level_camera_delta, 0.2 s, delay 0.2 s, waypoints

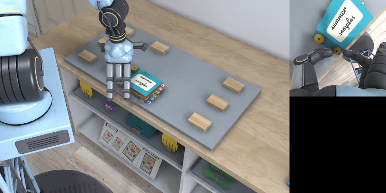R -85 905 966, 6 100 -2, -9 -1 -100, 28, tips 0 -26 158, 30 123 158, 0 25 161, -30 123 159. Camera 973, 0 72 69, 100 0 0

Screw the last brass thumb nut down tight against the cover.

R502500500494413500499t500499500i500501499m500500500r500502498
